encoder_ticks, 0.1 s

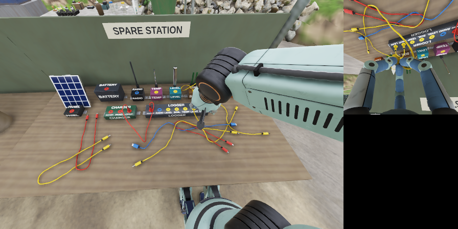R joints -26 -22 127 -33 46 3, 353 70 229, 47 -13 -87, 69 67 27, 7, tips 0 -18 147, 9 1 144, -8 1 143. Torso joints 141. Base. Head -3 54. Camera 57 206 582, 58 -3 -81, -5 -100 0
1754,1794,3494,1669,2572,2083,7,0,-18,147,9,1,144,-8,1,143,141,0,0,2048,2015,2667

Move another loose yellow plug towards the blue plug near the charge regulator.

1749,1792,3472,1825,2613,2133,0,0,-18,147,-4,-1,137,4,-1,137,141,0,0,2048,2014,2665
